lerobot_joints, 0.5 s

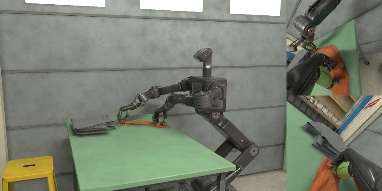R joints 75 22 -82 84 25 -66 71, 652 -55 845, 31 1 -95, 95 2 31, 0, tips 13 47 121, 22 56 126, 3 57 126, -12 49 122, -28 51 109. L joints 87 48 -97 129 58 -50 39, 395 58 842, 5 -5 -100, -62 78 -7, 30, tips 15 -24 124, 21 -69 126, 4 -69 126, -13 -70 122, -28 -72 110. Torso joints 317. Base. Camera 941 1824 1329, -23 -96 -16, -97 23 0
{"right_j1.pos": 75.0, "right_j2.pos": 22.2, "right_j3.pos": -82.1, "right_j4.pos": 84.5, "right_j5.pos": 24.7, "right_j6.pos": -66.2, "right_j7.pos": 71.3, "right_grip.pos": 0, "right_thumb_x.pos": 13.0, "right_thumb_y.pos": 47.5, "right_thumb_z.pos": 121.0, "right_index_x.pos": 21.6, "right_index_y.pos": 55.5, "right_index_z.pos": 125.7, "right_middle_x.pos": 3.5, "right_middle_y.pos": 56.5, "right_middle_z.pos": 125.8, "right_ring_x.pos": -12.2, "right_ring_y.pos": 49.0, "right_ring_z.pos": 121.9, "right_little_x.pos": -27.6, "right_little_y.pos": 50.9, "right_little_z.pos": 109.4, "left_j1.pos": 87.2, "left_j2.pos": 48.2, "left_j3.pos": -96.7, "left_j4.pos": 128.8, "left_j5.pos": 57.9, "left_j6.pos": -50.3, "left_j7.pos": 39.2, "left_grip.pos": 31, "left_thumb_x.pos": 14.7, "left_thumb_y.pos": -24.2, "left_thumb_z.pos": 124.4, "left_index_x.pos": 21.3, "left_index_y.pos": -68.9, "left_index_z.pos": 125.5, "left_middle_x.pos": 3.8, "left_middle_y.pos": -69.0, "left_middle_z.pos": 125.5, "left_ring_x.pos": -12.5, "left_ring_y.pos": -69.8, "left_ring_z.pos": 121.8, "left_little_x.pos": -27.6, "left_little_y.pos": -71.8, "left_little_z.pos": 109.5, "t1.pos": 317.5, "forward.pos": 0.0, "left.pos": 0.0, "turn_left.pos": 0.0}

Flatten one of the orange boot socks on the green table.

{"right_j1.pos": 74.9, "right_j2.pos": 22.2, "right_j3.pos": -82.1, "right_j4.pos": 84.5, "right_j5.pos": 24.7, "right_j6.pos": -66.2, "right_j7.pos": 71.3, "right_grip.pos": 0, "right_thumb_x.pos": 19.5, "right_thumb_y.pos": 72.7, "right_thumb_z.pos": 106.5, "right_index_x.pos": 19.6, "right_index_y.pos": 35.6, "right_index_z.pos": 116.6, "right_middle_x.pos": 4.7, "right_middle_y.pos": 45.0, "right_middle_z.pos": 120.0, "right_ring_x.pos": -12.2, "right_ring_y.pos": 49.8, "right_ring_z.pos": 121.9, "right_little_x.pos": -27.5, "right_little_y.pos": 50.9, "right_little_z.pos": 109.4, "left_j1.pos": 87.5, "left_j2.pos": 49.4, "left_j3.pos": -96.8, "left_j4.pos": 129.6, "left_j5.pos": 58.7, "left_j6.pos": -50.5, "left_j7.pos": 38.5, "left_grip.pos": 48, "left_thumb_x.pos": 14.7, "left_thumb_y.pos": -15.9, "left_thumb_z.pos": 124.4, "left_index_x.pos": 21.3, "left_index_y.pos": -77.5, "left_index_z.pos": 125.5, "left_middle_x.pos": 3.8, "left_middle_y.pos": -77.7, "left_middle_z.pos": 125.5, "left_ring_x.pos": -12.6, "left_ring_y.pos": -78.5, "left_ring_z.pos": 121.9, "left_little_x.pos": -27.6, "left_little_y.pos": -80.1, "left_little_z.pos": 109.5, "t1.pos": 317.5, "forward.pos": 0.0, "left.pos": -0.1, "turn_left.pos": 0.0}
